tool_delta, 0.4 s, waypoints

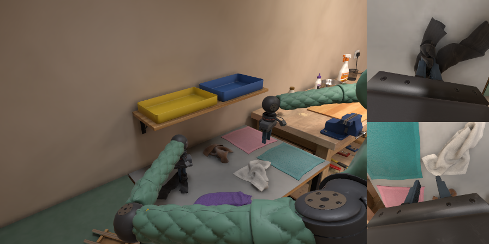R 411 684 1143, -3 100 1, -68 -1 -74, 40. L -59 814 1025, 0 100 0, -98 0 -18, 9. Camera 856, -3 43 90, 100 6 0

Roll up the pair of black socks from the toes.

R503494502501503505500 L489494506500500500496
